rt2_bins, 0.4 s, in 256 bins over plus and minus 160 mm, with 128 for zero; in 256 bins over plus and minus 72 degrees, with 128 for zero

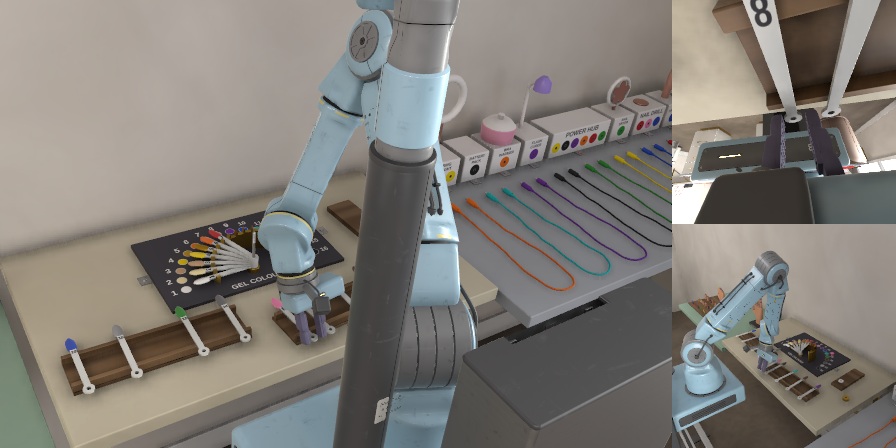R 322 4 831, -37 -4 -93, 11 -99 1, 22. Base. Camera -444 513 1679, 68 -48 -56, -53 -84 8

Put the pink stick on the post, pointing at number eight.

0 128 128 128 128 128 128 255 128 128 128
